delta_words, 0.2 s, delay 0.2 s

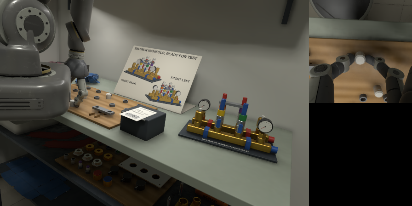R -311 295 857, -6 100 -5, -84 -2 55, 22, tips 0 -25 176, 30 123 158, 0 21 178, -30 124 157. Camera 330, 3 30 95, 99 -12 0

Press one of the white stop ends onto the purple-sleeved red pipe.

R right 0 tipaway 0 close 19t500517494i500489508m500476490r500490508
